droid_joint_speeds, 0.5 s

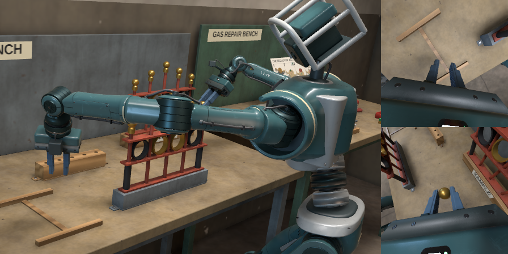R joints 58 69 -45 102 -75 69 -33, 498 -276 213, 34 59 -73, 86 -51 0, 27. L joints 106 58 -117 55 -62 78 -68, 548 483 152, 13 -23 -97, -87 -50 0, 26. Torso joints 325. Base. Camera -304 1497 700, 41 -86 -29, -88 -46 12

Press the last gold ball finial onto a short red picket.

[0.30, -0.45, -0.07, 0.13, 0.20, 0.42, -0.15, 1.00, 0.00, 0.00, 0.00, 0.00, 0.00, 0.00, 0.00, 0.76, 0.002, 0.000, 0.000, 0.000]
